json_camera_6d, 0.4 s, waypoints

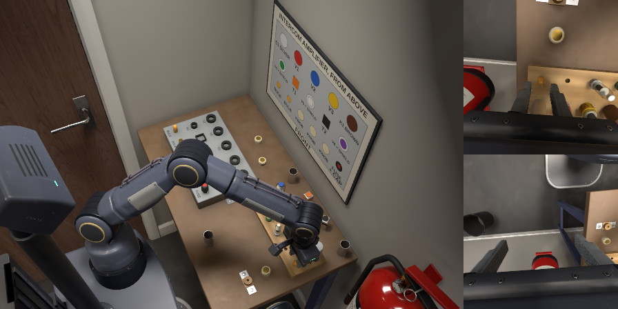R 89 433 928, 0 60 80, -41 -73 55, 110. L 184 291 1225, 0 60 80, -41 -73 55, 30. Camera 1224, 0 -60 -80
{"right": {"position": [0.089, 0.433, 0.928], "rotation": [-0.910, 0.334, -0.244, -0.414, -0.729, 0.545], "gripper": 0.110}, "left": {"position": [0.184, 0.291, 1.225], "rotation": [-0.911, 0.330, -0.246, -0.412, -0.727, 0.550], "gripper": 0.030}}

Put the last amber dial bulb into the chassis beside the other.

{"right": {"position": [0.089, 0.433, 0.928], "rotation": [-0.910, 0.334, -0.244, -0.414, -0.729, 0.545], "gripper": 0.110}, "left": {"position": [0.184, 0.310, 1.252], "rotation": [-0.911, 0.330, -0.246, -0.412, -0.726, 0.550], "gripper": 0.030}}
